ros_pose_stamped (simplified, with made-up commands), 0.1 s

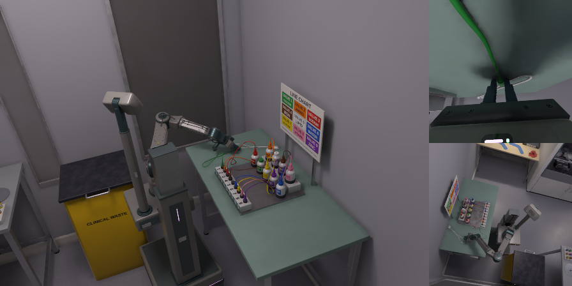R 146 -577 16, -4 -71 -71, 100 -6 0, 16. Base. Camera -1606 340 1295, 78 -33 -53, -44 -89 -9
pose: {position: {x: 0.1464, y: -0.5769, z: 0.0156}, orientation: {x: 0.674, y: 0.631, z: -0.279, w: 0.264}}
gripper: {position: 0.0163}
base: {forward: 0.0000, left: 0.0000, turn_left: 0.000}

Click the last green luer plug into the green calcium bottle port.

pose: {position: {x: 0.1462, y: -0.5768, z: 0.0136}, orientation: {x: 0.674, y: 0.631, z: -0.278, w: 0.263}}
gripper: {position: 0.0164}
